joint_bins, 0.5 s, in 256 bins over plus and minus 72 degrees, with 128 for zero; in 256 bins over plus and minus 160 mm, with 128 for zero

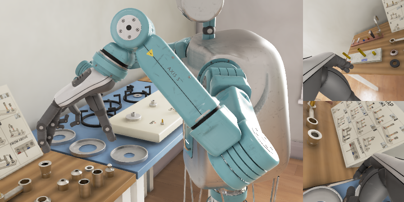R joints 85 39 -82 99 54 -69 52, 571 -146 93, -8 -2 -100, 97 22 -8, 9, tips 17 30 106, 18 65 107, 6 43 74. L joints 13 81 43 115 79 -105 29, 389 488 341, 0 0 -100, -97 -25 0, 96, tips 15 12 123, 21 -106 124, 4 -106 125. Torso joints 262. Base. Camera 250 1107 628, 1 -95 -33, -100 0 -2

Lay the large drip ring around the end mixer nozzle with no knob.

125 128 127 127 125 130 129 25 128 128 128 128 128 128 128 128 128 128 128 128 128 128 128 128 255 128 128 128 128 128 128 128 128 128 128 128 128 128
